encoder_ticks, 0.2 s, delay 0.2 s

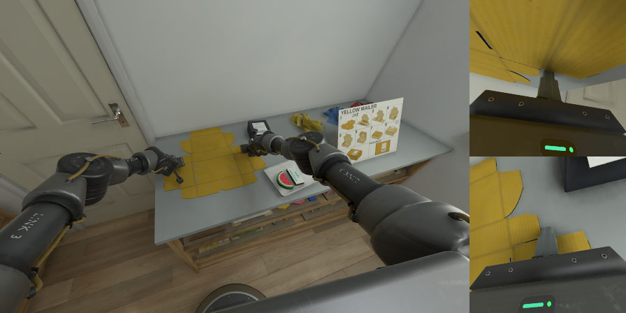R joints 72 10 -121 35 -18 -9 -53, 807 -221 836, 69 5 -73, 2 -100 -5, 0. L joints 75 8 -123 49 -27 -24 -35, 770 183 836, 68 6 -73, -15 99 -6, 0. Torso joints 816. Base. Head -11 46. Camera 129 -17 1512, 68 -13 -72, -19 -98 0
2865,2160,677,2443,1841,1951,1445,0,2904,2144,643,2606,1744,1772,1651,0,816,0,0,2048,1921,2574

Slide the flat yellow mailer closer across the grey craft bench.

2863,2125,686,2442,1819,1931,1455,0,2912,2197,636,2656,1765,1762,1644,0,815,0,0,2048,1921,2574
